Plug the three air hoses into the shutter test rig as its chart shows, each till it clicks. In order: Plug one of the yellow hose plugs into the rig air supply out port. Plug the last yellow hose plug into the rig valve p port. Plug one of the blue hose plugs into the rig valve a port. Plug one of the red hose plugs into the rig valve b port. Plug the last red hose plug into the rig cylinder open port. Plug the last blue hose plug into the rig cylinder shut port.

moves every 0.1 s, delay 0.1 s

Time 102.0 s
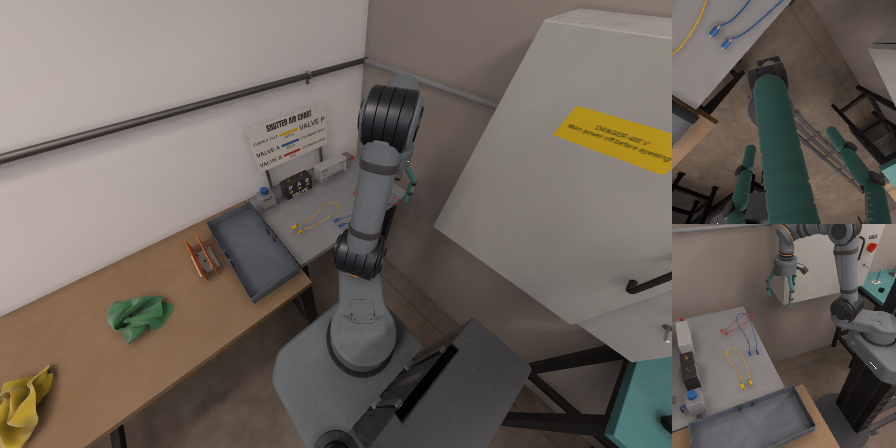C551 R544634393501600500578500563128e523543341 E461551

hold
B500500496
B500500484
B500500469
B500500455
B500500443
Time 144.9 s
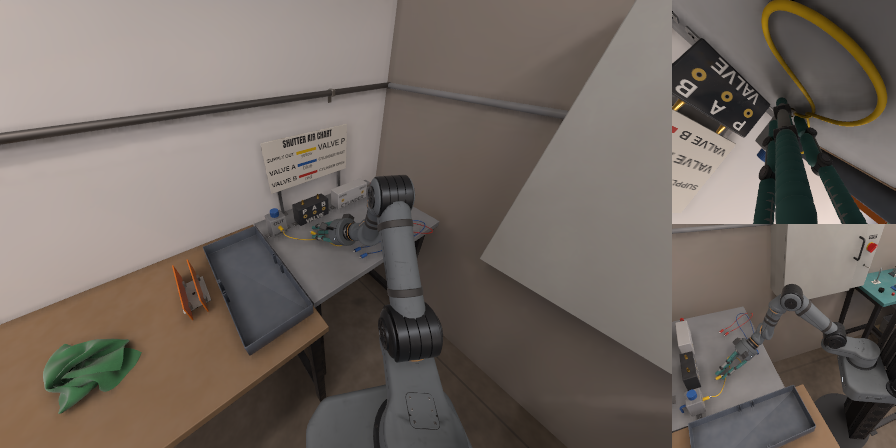C539 R481657429435551557538586467028e532568360 E490540

hold
hold
hold
hold
hold
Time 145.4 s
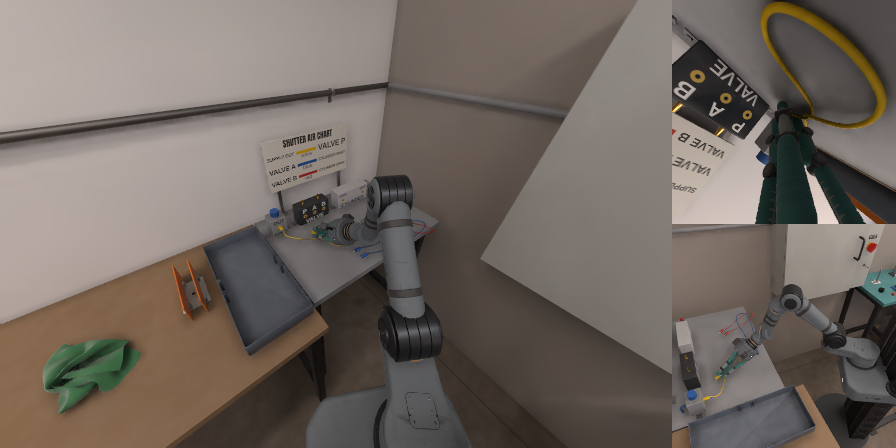C540 R481658429435551557539586466016e532568359 E490540

hold
hold
hold
hold
R500501500500500500512
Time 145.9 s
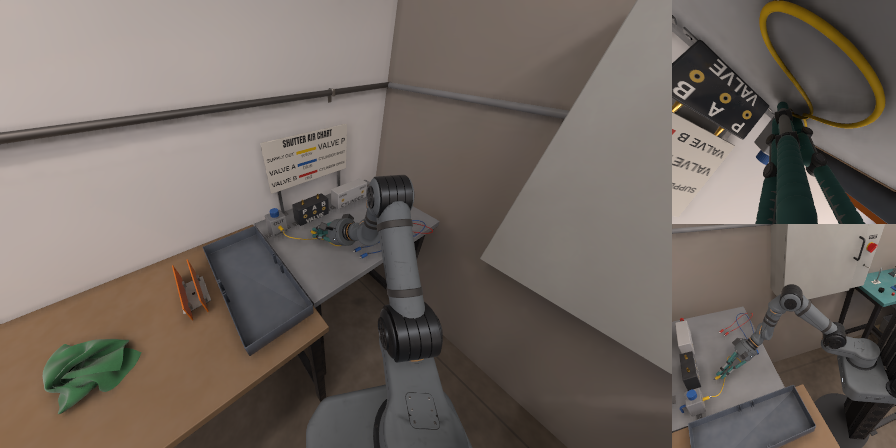C540 R481658429435551556539586466016e532568360 E490540

hold
hold
hold
R499502501
R498501502
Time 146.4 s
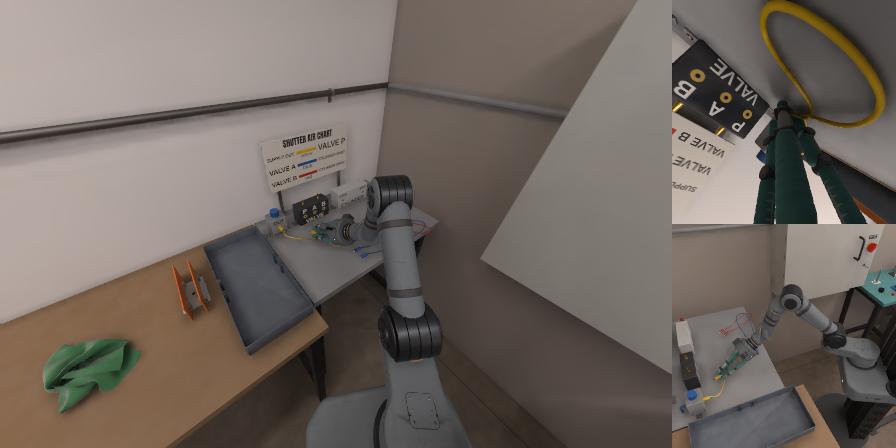C540 R481657429435551557539586467027e532568360 E490540

R497500503
R497500503
R498501502500500500472
R498503501
hold
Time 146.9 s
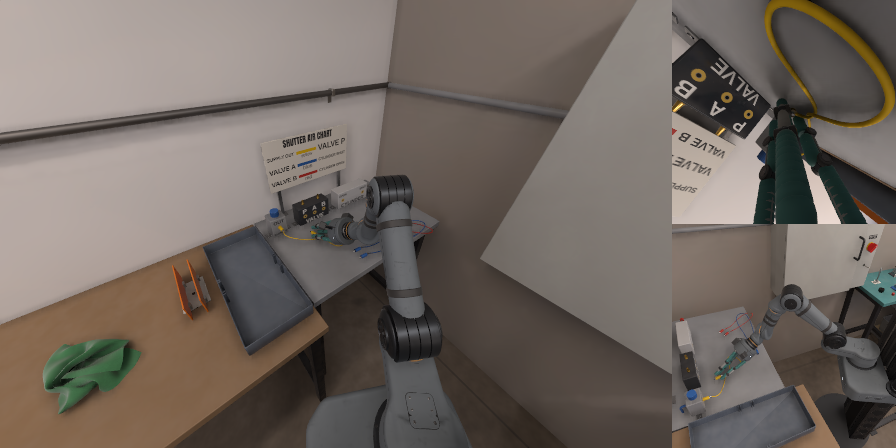C540 R480657430435551557539586466025e531568360 E490540

hold
hold
hold
hold
hold
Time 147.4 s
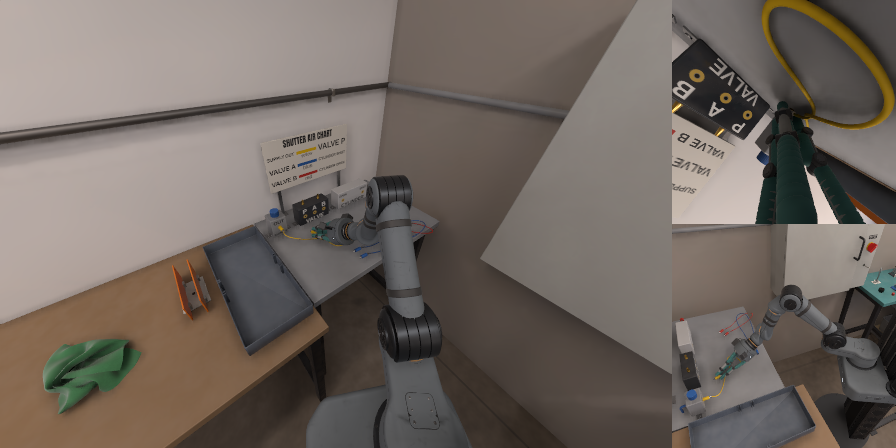C540 R480658430435551557539586466016e531569360 E490540

hold
hold
hold
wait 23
R500493501
R500484502500501500500
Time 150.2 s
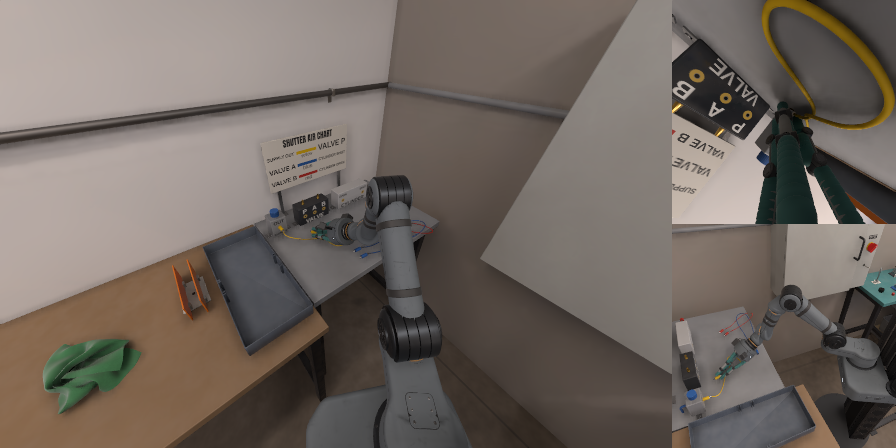C540 R480656430436551557539586466016e531568359 E490540

R500472505500508500500
R499468508500514500500
R492481514500514500500
R487498520501511500500
R488506519
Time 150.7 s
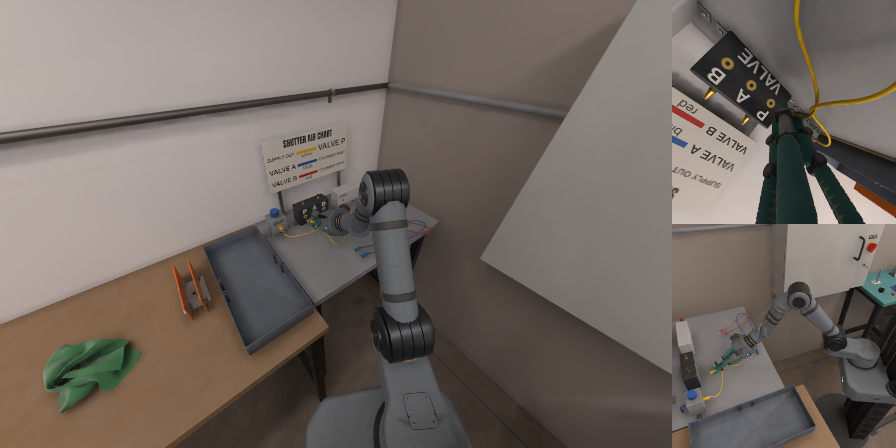C540 R477647436446551567532586460016e524562352 E490540

R493504512
R497500505
R499500501500501500500
hold
hold
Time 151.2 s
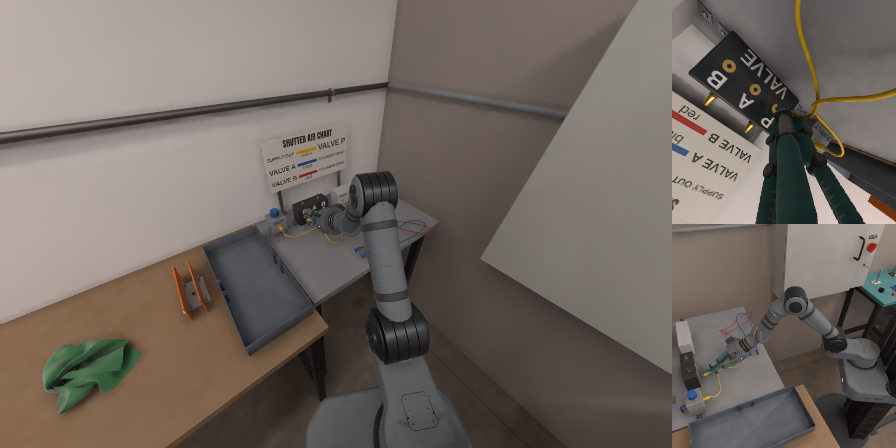C540 R475648439448551569531586460016e521564354 E490540

hold
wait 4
R498500504
R495500507
R494500507
R496500505
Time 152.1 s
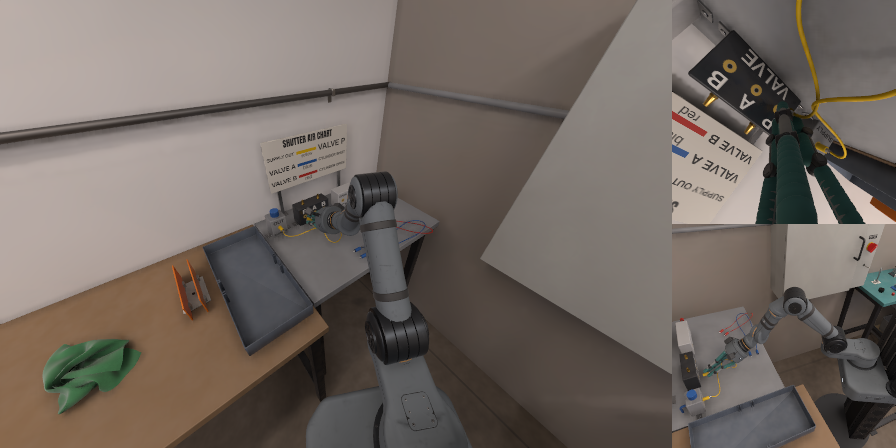C540 R474648441448551569531586460016e520565355 E490540

R497499504
R497500504
R495500504
R495499504
R493499505
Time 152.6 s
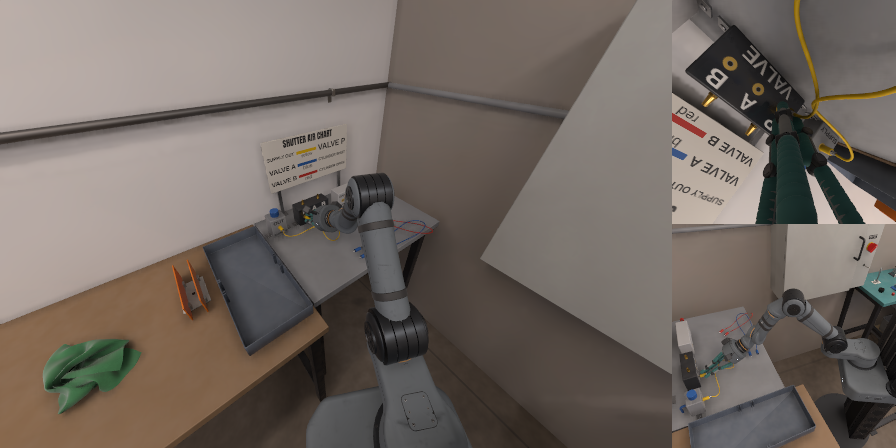C540 R472648443448551569531586459016e519565355 E490540

R491499506
R490498507
R489498507
R489498507
R489498507502499502500
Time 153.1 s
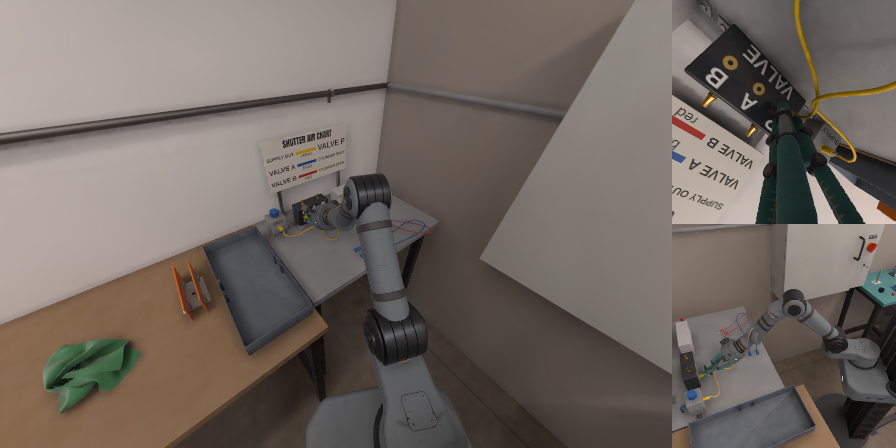C539 R471648444450553568532585458016e517566356 E490540

hold
hold
R494499504
R498500501
R500500500
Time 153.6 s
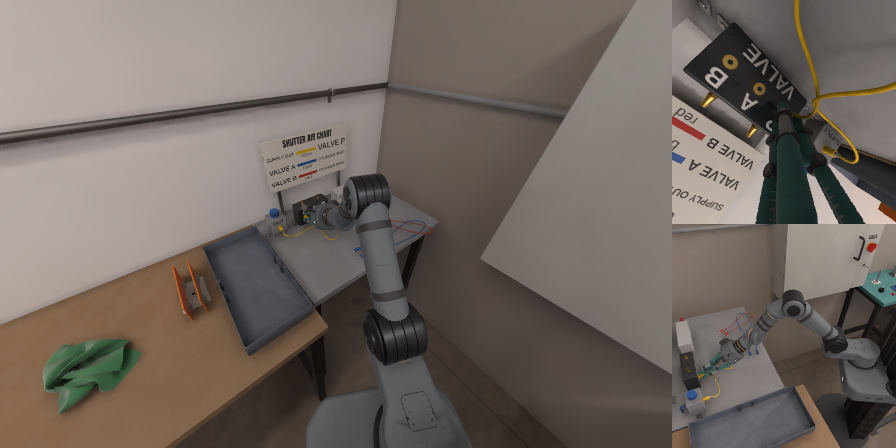C540 R471648444449552569531586459016e518566356 E490540

R502500499
R502500498
hold
hold
hold
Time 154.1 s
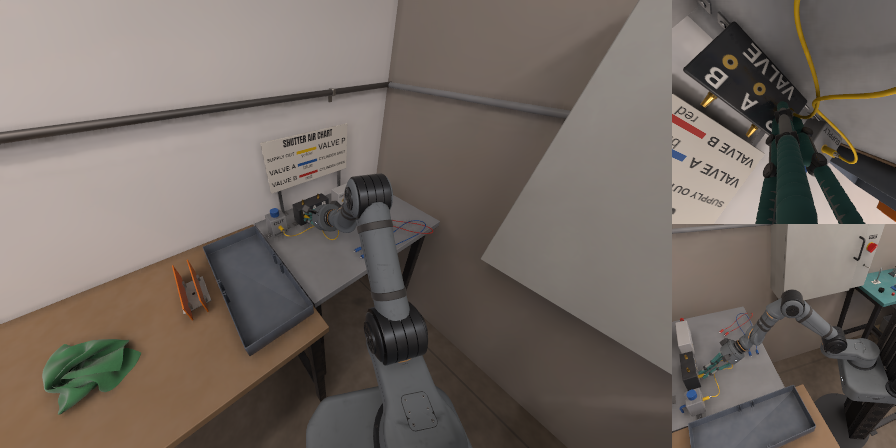C540 R471648444448550569531586460016e519566356 E490540

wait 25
R502500498500500500512
hold
R502500499
hold
R500500500
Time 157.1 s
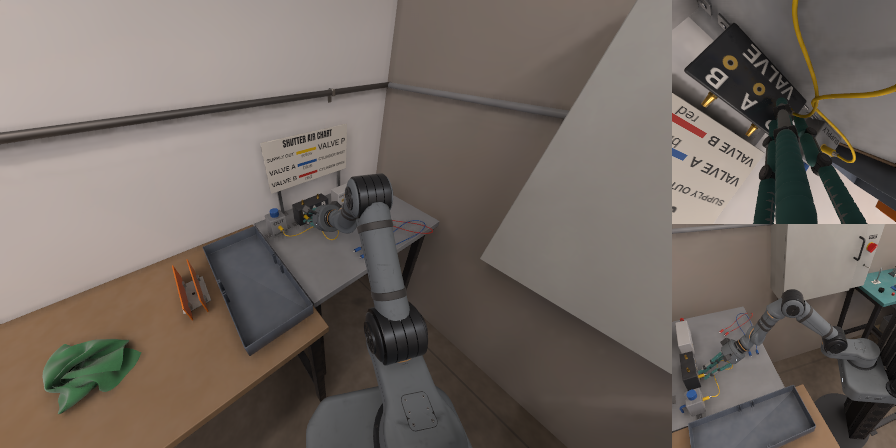C540 R472648444448550569531586460028e519566356 E490540

R504493495
R509485489
R521480481500494500500
R532479474499486499500
R539486472499479499500
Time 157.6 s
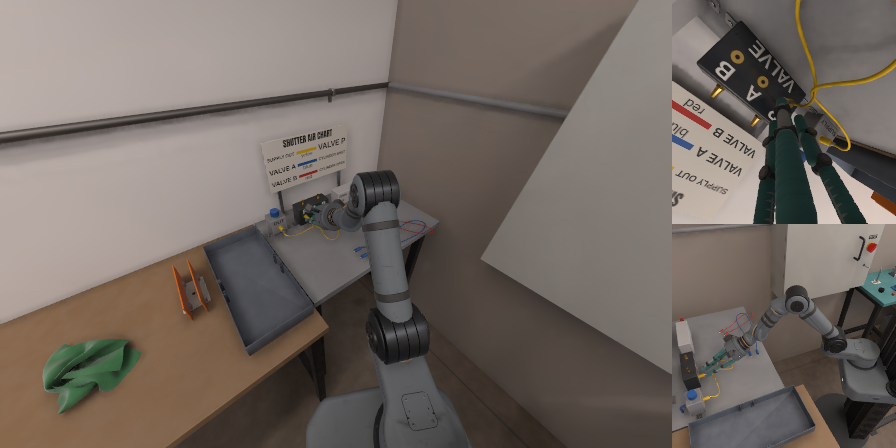C540 R478642438444551566534586462028e529559350 E490540

R538494474499474499500
R536502475499472499500
R537505475499471498500
R537506475499471498500
R538506475499472499500
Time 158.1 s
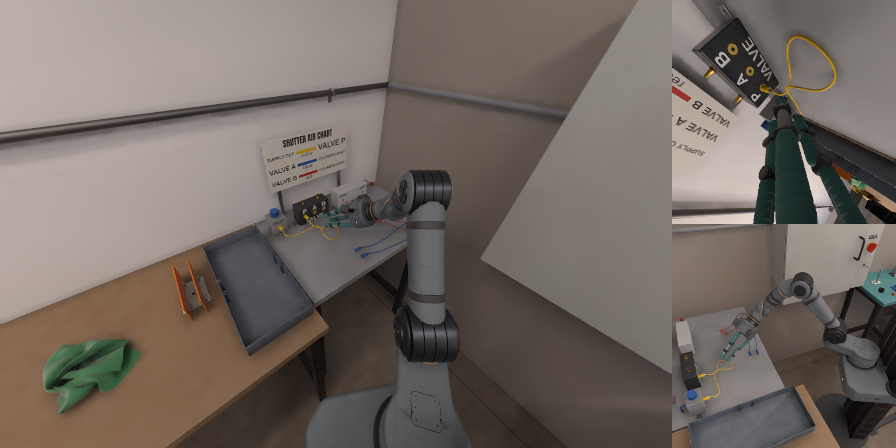C540 R500640422421554530552584484028e554564354 E490540

R537506475499472499500
R537506476499471498500
R537506476499471498500
R537506476499472498500
R533506477499475499500
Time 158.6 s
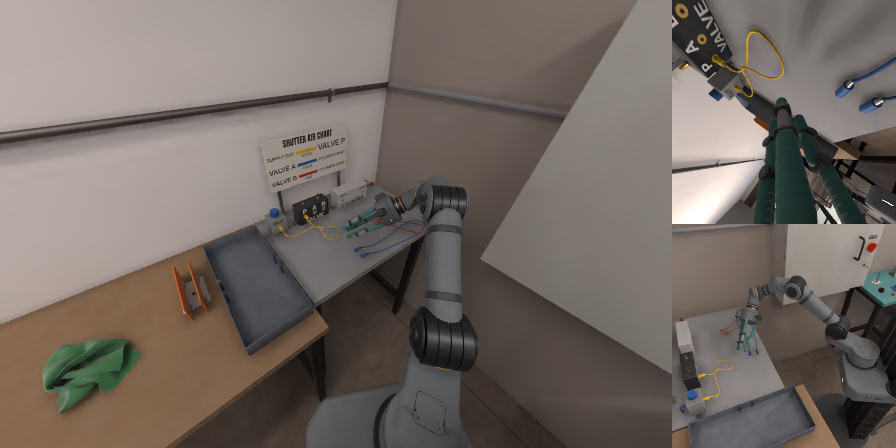C540 R518642411418557492556582508028e568582364 E490540

R528505479499478499500
R526505481499480499500
R527507478499483499500
R527509476499487500500
R519508478499491500500
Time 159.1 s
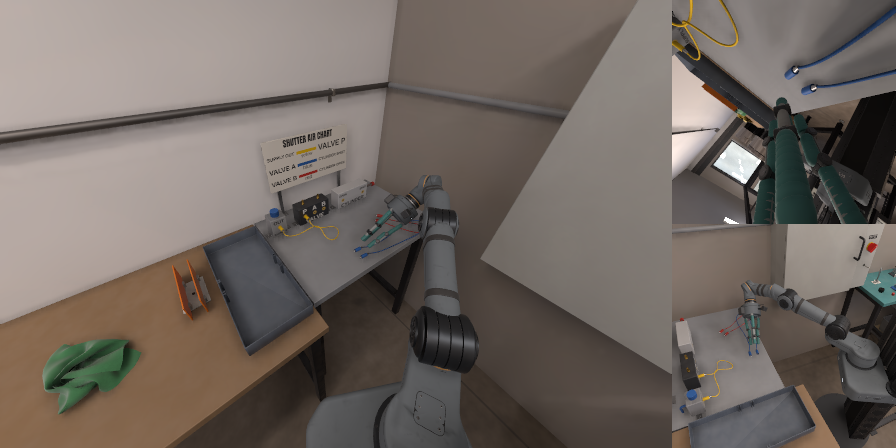C540 R534645400428559464553581527028e573600369 E490540

R507508484
R499506491
R499502497500500500500
hold
hold
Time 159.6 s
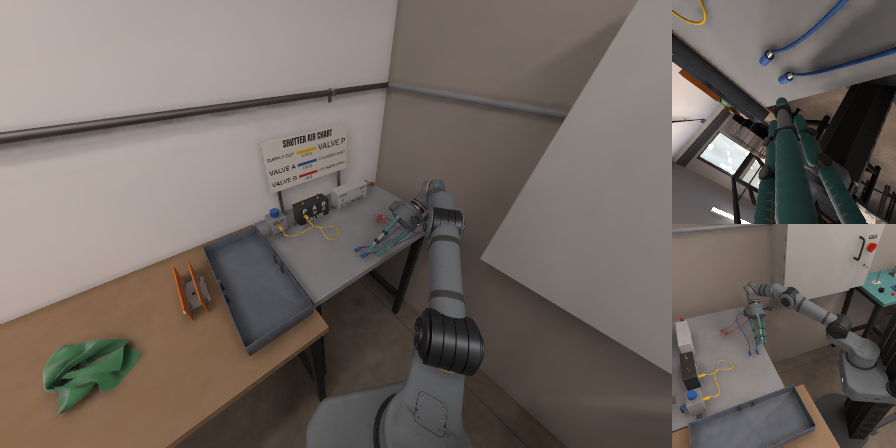C540 R537647395430559460551581530028e574597368 E490540

R496504505500500499500
R492509510500500498500
R488514512501500498500
R488517511501500498500
R492516508
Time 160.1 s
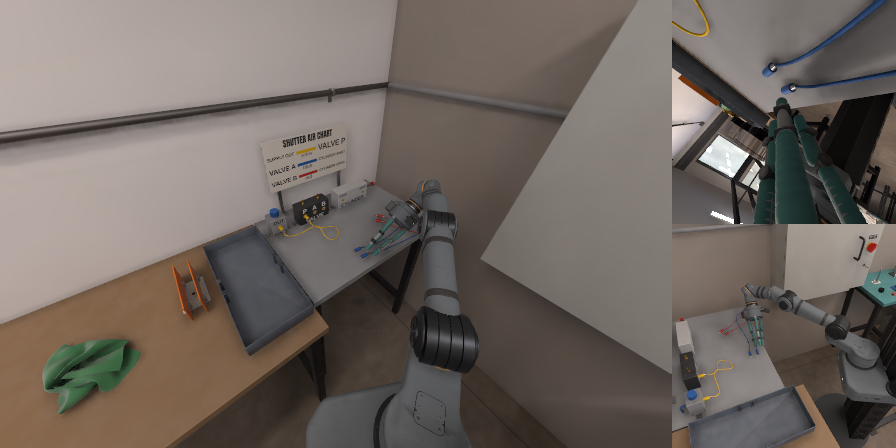C540 R533652398431561460553580530028e570604371 E490540

R495515505
R498511503
R500507501500501499472
R500504501
hold
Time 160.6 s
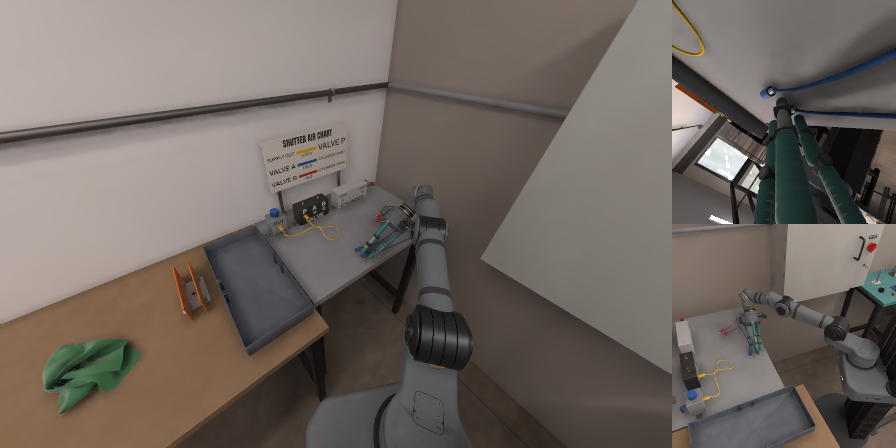C540 R531657400431561461554579530027e568607372 E490540

R500503500
hold
hold
hold
hold
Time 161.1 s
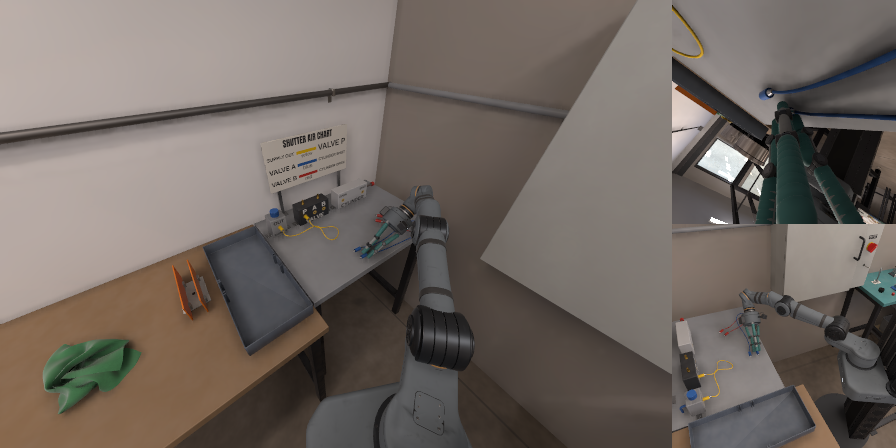C540 R531658400432562461554579530016e569607372 E490540

hold
hold
hold
hold
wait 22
R499491500
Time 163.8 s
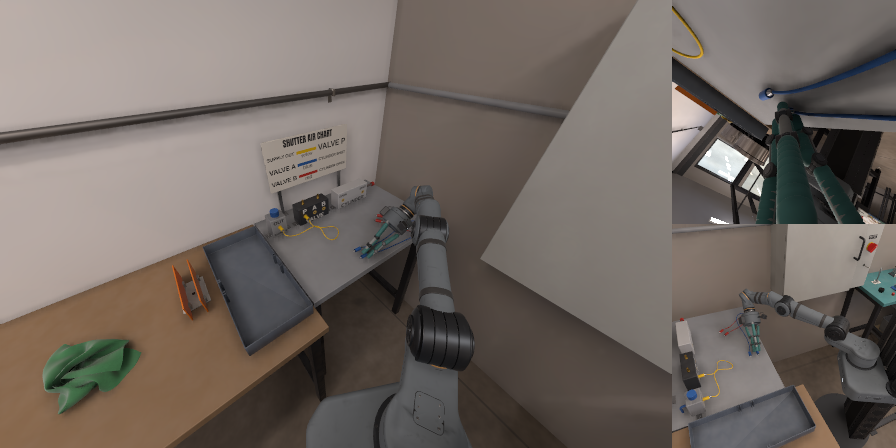C540 R531658400432562461554579530015e569607372 E490540

R497480502500502500500
R488471511498511500500e504480493
R479468521496521501500
R473474529495528502500
R470483533495534502500
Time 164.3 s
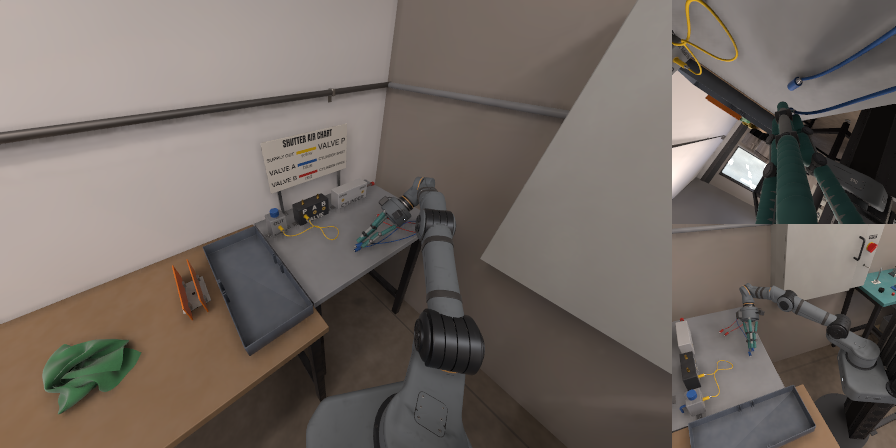C540 R521644409422559480559580507016e570596368 E490540

R468489535495536501500
R469490534495537501500
R468492534495536501500
R468493533494536501500
R468495533494535501500
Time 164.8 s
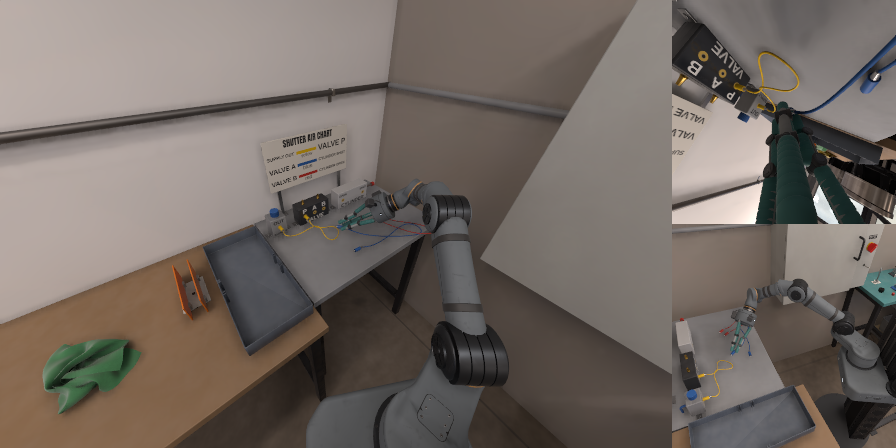C540 R506640425421557521549580466016e564577355 E490540

R469497533494535500500
R469503533494535500500
R469509532495533500500
R473515529497524500500
R479519525498515500500
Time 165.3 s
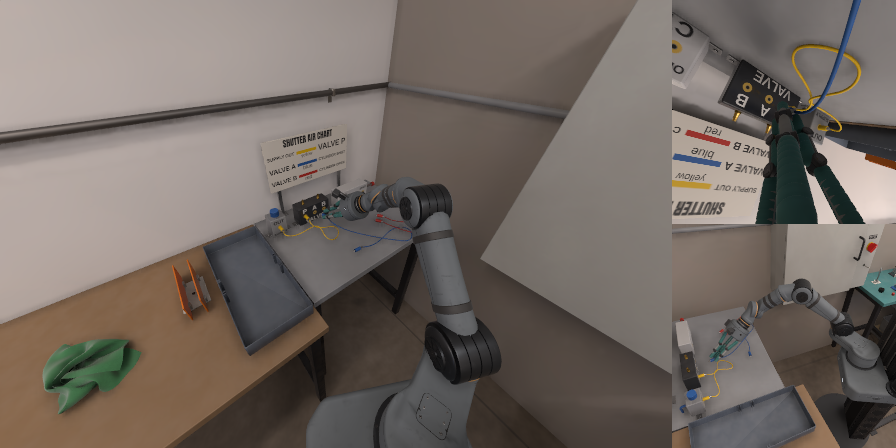C540 R490643442441560554521576438016e546570352 E490540

R487516519
R492511511
R497505505
hold
hold
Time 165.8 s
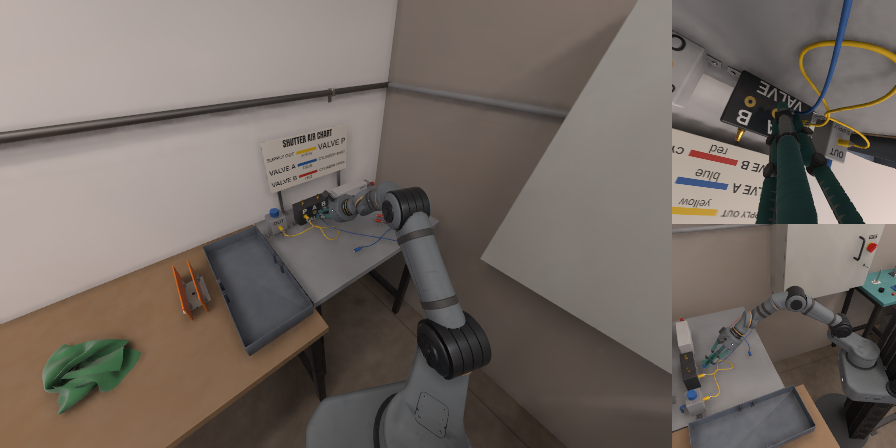C540 R485648448445561557517575436015e541575356 E490540

hold
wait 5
R498500503
R497500506
R496500506
R496500506
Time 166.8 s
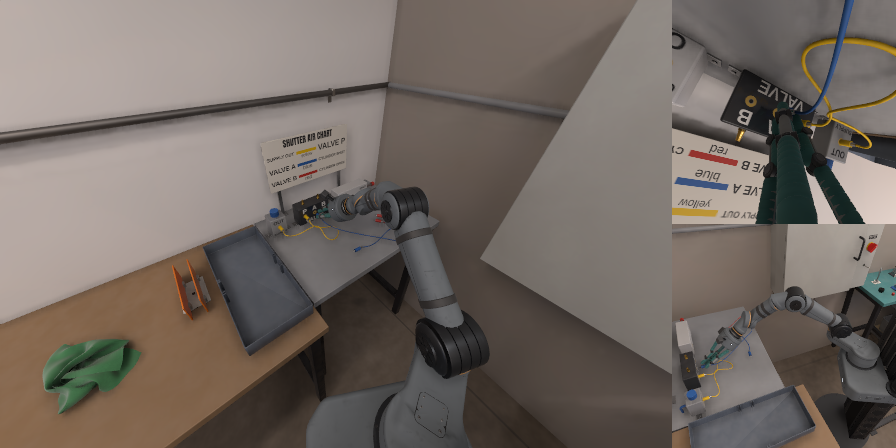C540 R485648449444561557517575436015e540576358 E490540

R496499504
R497499504
R496499504
R495499504
R493499505
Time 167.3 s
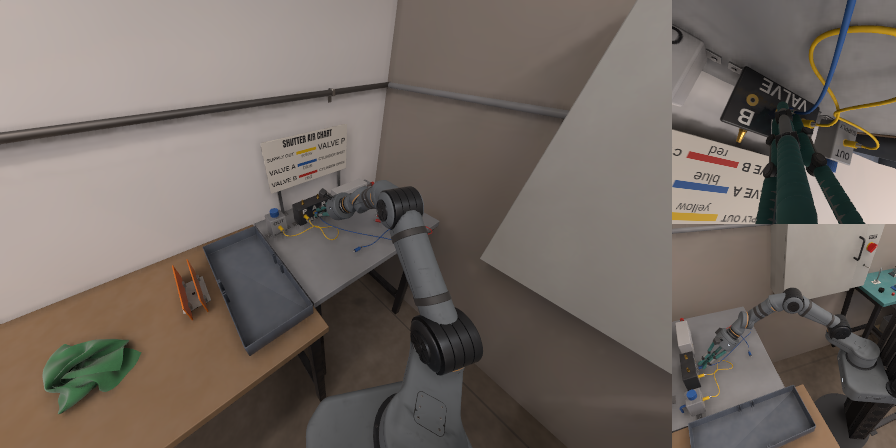C540 R483648451445561557517575436015e538576359 E490540

R491499505
R490499505
R490499506
R490499506
R490499505501500501500
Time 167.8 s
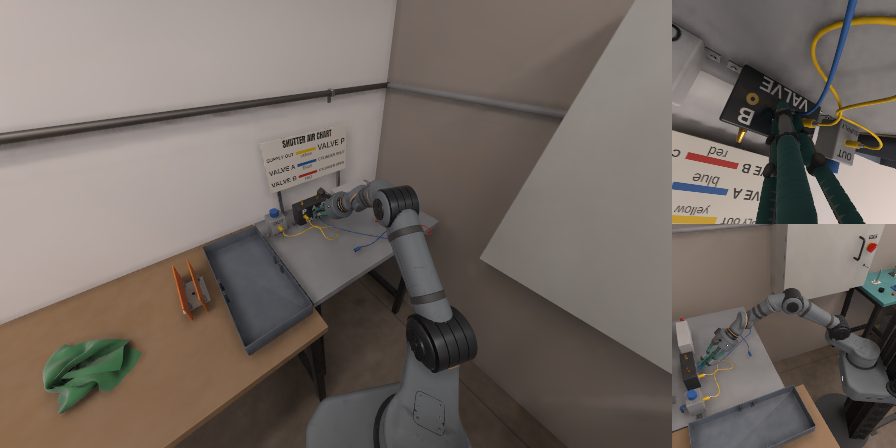C539 R481648452445562556517574435016e535576361 E490540

R491499505
hold
R496500503
R499501502
R502501501
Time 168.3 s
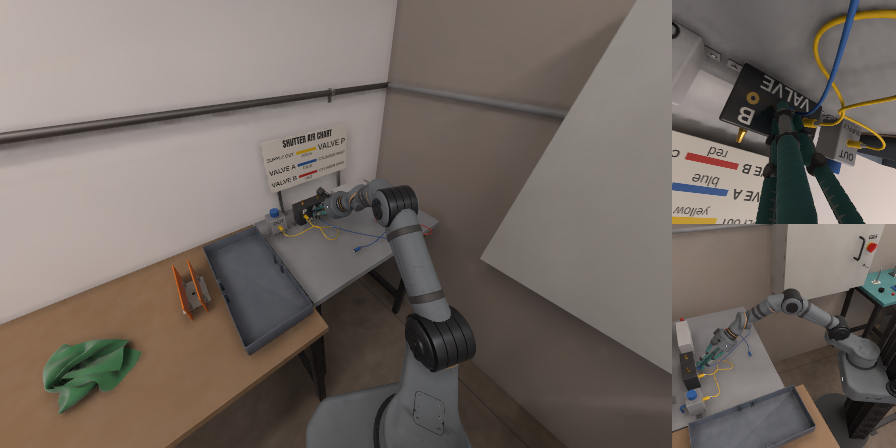C540 R481648452445561557517575436016e536576360 E490540

R504501500
hold
hold
hold
hold
R504501500
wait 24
R504501500500501499512
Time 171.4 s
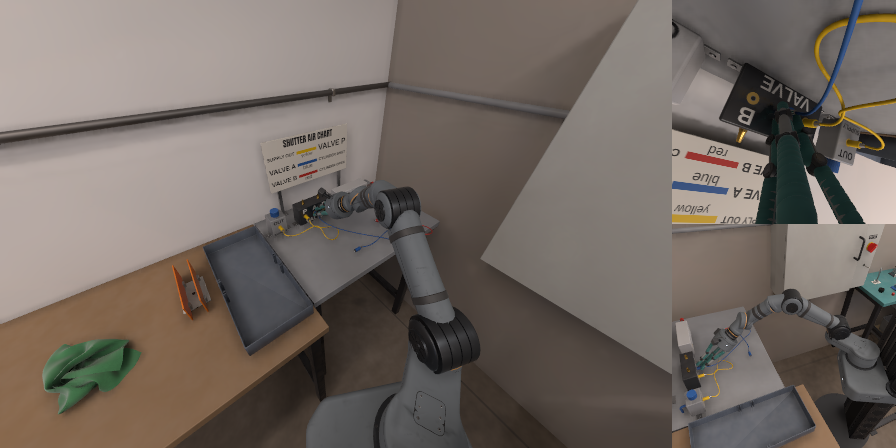C540 R482648452444560557517575437016e537577360 E490540

hold
hold
hold
hold
R500500500
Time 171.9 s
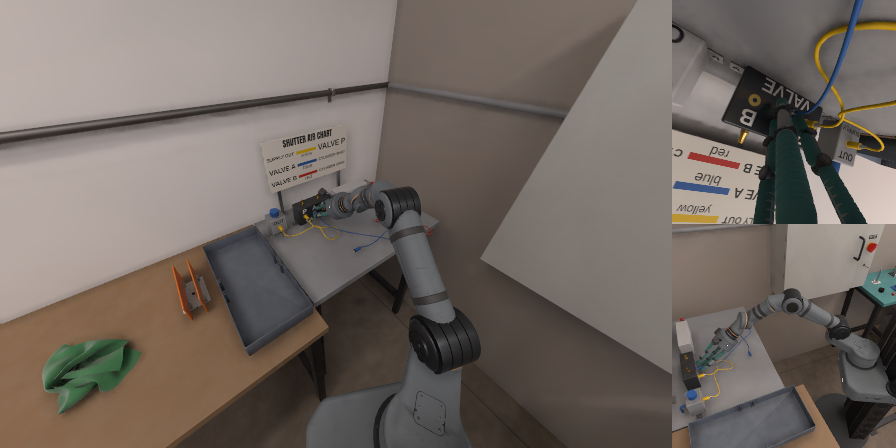C540 R483648452445561557517575436028e537576360 E490540

R503496497500500500510
R508487493
R521480489500499499500
R538478486501497498500
R552483489502494497500
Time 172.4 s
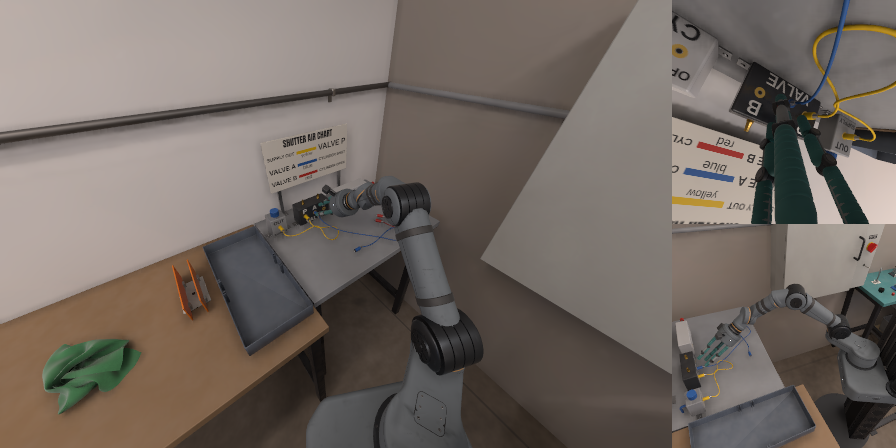C540 R492641448445561557519576438038e544570354 E490540

R559492492503492495500
R561501496503491494500
R561505497503491494500
R562505498504491495500
R562504497504491495500
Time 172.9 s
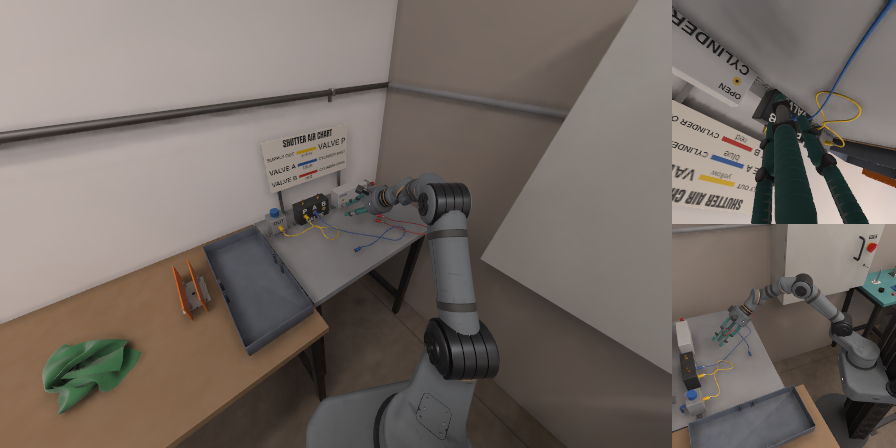C540 R523640445443563553535577447038e564570352 E490540

R562505497504491494500
R561505498504492494500
R556506499503493495500
R550506500502495497500
R537507502501497498500
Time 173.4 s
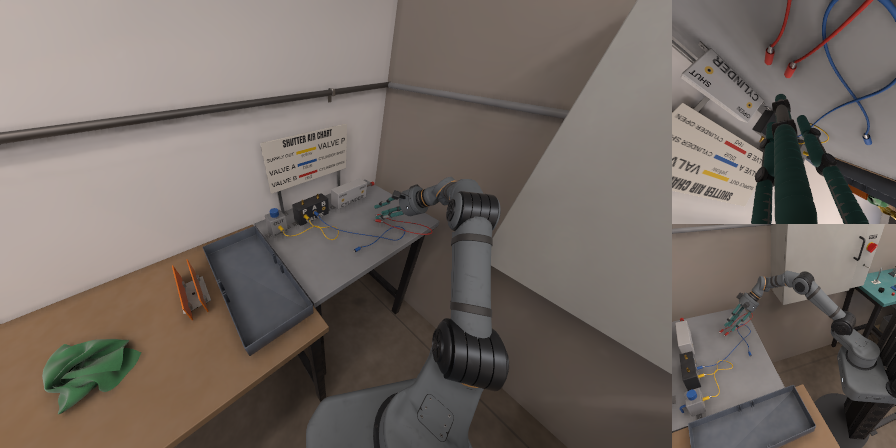C540 R554643444442565549549576457038e581578354 E490540

R519508504
R505507504
hold
hold
hold
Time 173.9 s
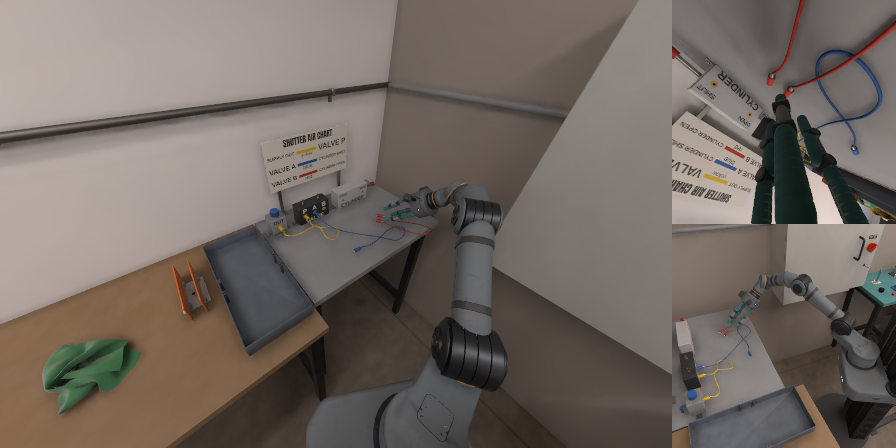C540 R560645445442565549550576458038e584582355 E490540

hold
hold
R494505505500499500500
R488510510500498500500
R483516515500497500500
R483519515500497500500
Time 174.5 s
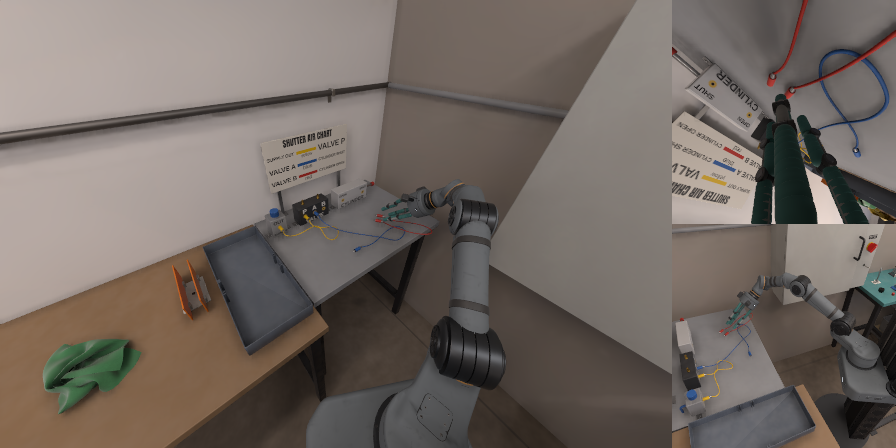C540 R555649449441565547551576459038e582587360 E490540

R487519511
R492517507
R497512503
R500508501500500500490
R500505500500500500500
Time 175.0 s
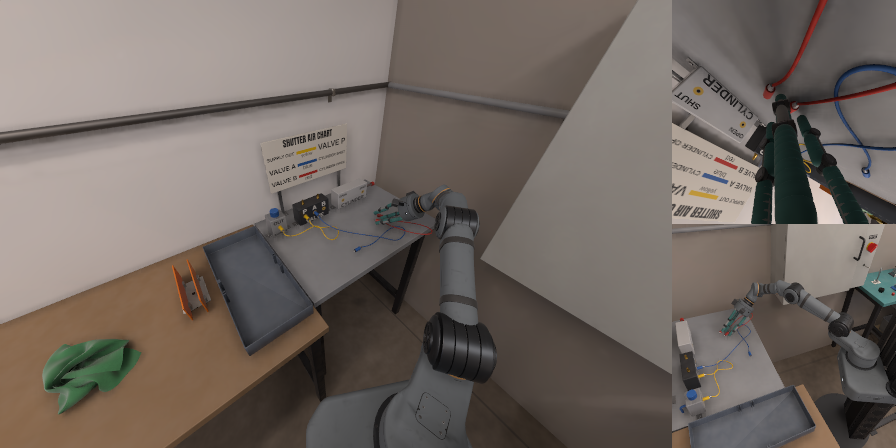C540 R551656452440566546552576460038e580594364 E490540

R500504499500500500463
R499504498e502503498
hold
R500502500
hold
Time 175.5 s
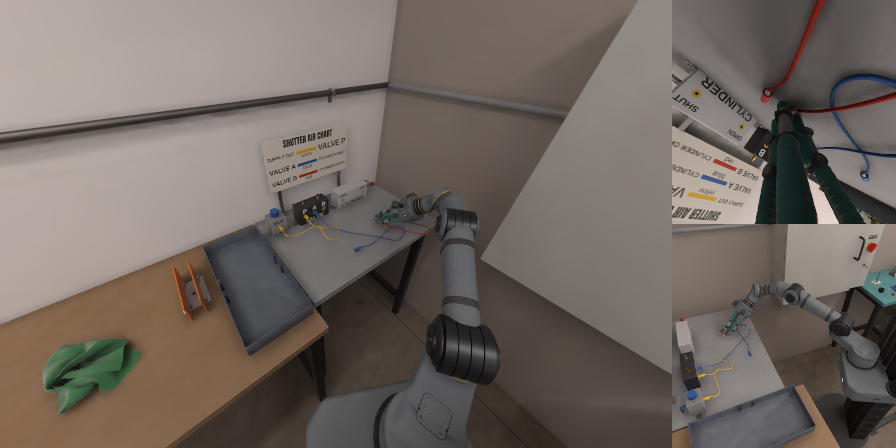C540 R552658452440565546552576460017e580595364 E490540

hold
hold
hold
hold
hold
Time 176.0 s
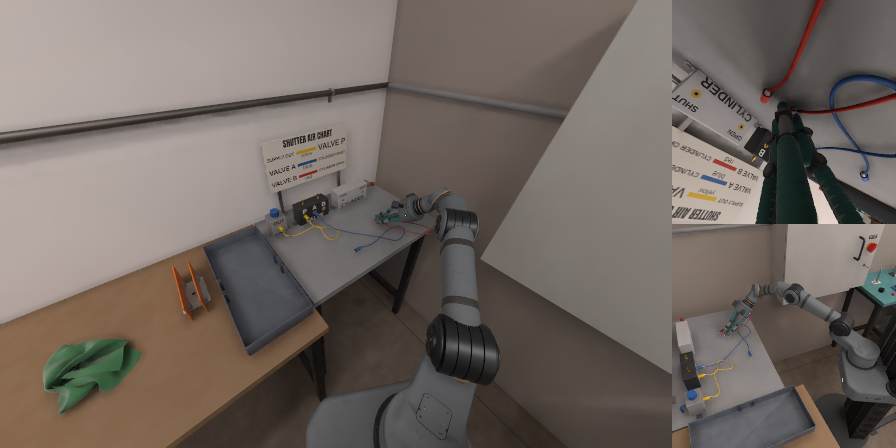C540 R552658452440565546552576460015e580595364 E490540

hold
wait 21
R500500500
R499493500
R496485500500502500500
R484481500500509500500
